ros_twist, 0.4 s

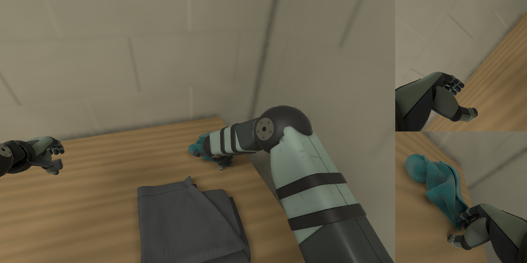R 615 -284 25, 3 -4 -100, 73 -68 5, 30, tips 13 18 105, 17 60 105, 4 61 105, -10 62 102. L 585 233 235, 27 -1 -96, -96 2 -27, 50, tips 12 -8 104, 17 -71 105, 3 -71 105, -10 -72 103. Base. Head -17 37. Camera 138 -25 605, 76 -23 -61, -29 -96 0

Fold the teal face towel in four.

right_twist: {linear: {x: 0.010, y: -0.010, z: -0.021}, angular: {x: 0.00, y: 0.00, z: 0.00}}
right_gripper: {position: 0.030}
right_thumb: {thumb_x: 0.000, thumb_y: 0.000, thumb_z: 0.000}
right_index: {index_x: 0.000, index_y: 0.000, index_z: 0.000}
right_middle: {middle_x: 0.000, middle_y: 0.000, middle_z: 0.000}
right_ring: {ring_x: 0.000, ring_y: 0.000, ring_z: 0.000}
left_twist: {linear: {x: 0.000, y: 0.000, z: 0.000}, angular: {x: 0.00, y: 0.00, z: 0.00}}
left_gripper: {position: 0.050}
left_thumb: {thumb_x: 0.000, thumb_y: 0.000, thumb_z: 0.000}
left_index: {index_x: 0.000, index_y: 0.000, index_z: 0.000}
left_middle: {middle_x: 0.000, middle_y: 0.000, middle_z: 0.000}
left_ring: {ring_x: 0.000, ring_y: 0.000, ring_z: 0.000}
cmd_vel: {linear: {x: 0.000, y: 0.000}, angular: {z: 0.000}}
head: {pan: 0.00, tilt: 0.00}
